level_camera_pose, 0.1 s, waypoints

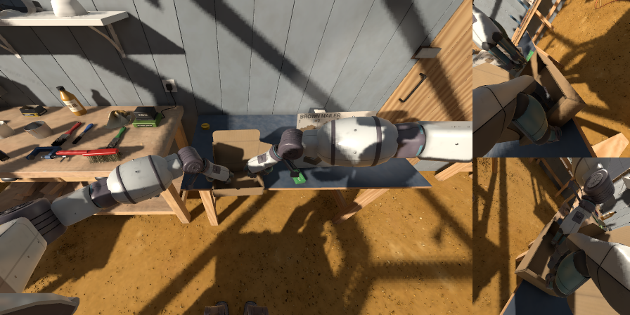R 110 609 438, 14 95 28, -99 15 1, 16, tips 23 47 148, 29 81 152, 6 86 152. L -91 687 454, -13 93 34, -99 -11 -5, 48, tips 22 -24 154, 31 -92 154, 6 -93 155. Base. Head 0 49. Camera 1518, 0 75 66, 100 0 0
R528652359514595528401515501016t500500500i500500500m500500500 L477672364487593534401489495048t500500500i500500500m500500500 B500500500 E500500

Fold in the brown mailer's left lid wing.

R531651360512598518401511510001t501511497i500491498m500492499 L477675364485593534401486494053t499499500i501486501m500501500 E501500
